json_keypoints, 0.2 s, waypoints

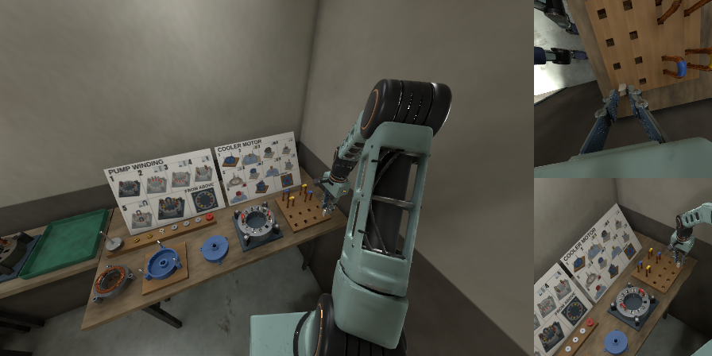R 502 -169 53, 0 0 -100, 94 33 0, 24. Base. Camera 4 131 695, 74 -4 -67, -5 -100 0
{"arm": {"points": [502.3, -169.6, 173.1, 481.5, -176.4, 53.1, 522.6, -161.9, 53.0]}, "base": [0.0, 0.0, 0.000]}

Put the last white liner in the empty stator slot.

{"arm": {"points": [502.4, -168.5, 172.8, 489.4, -173.5, 52.9, 514.5, -164.7, 52.8]}, "base": [-0.1, -0.1, 0.000]}
